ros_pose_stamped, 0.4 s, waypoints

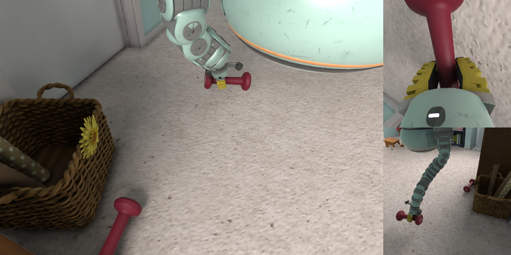R 232 -404 96, -11 -43 -90, -32 87 -37, 31. Camera 58 469 684, 24 -66 -71, -94 -34 0
pose: {position: {x: 0.2315, y: -0.4038, z: 0.0960}, orientation: {x: 0.148, y: -0.962, z: 0.209, w: 0.091}}
gripper: {position: 0.0308}

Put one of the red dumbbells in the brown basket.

pose: {position: {x: 0.3282, y: -0.3062, z: 0.1526}, orientation: {x: -0.090, y: -0.986, z: 0.131, w: 0.057}}
gripper: {position: 0.0031}
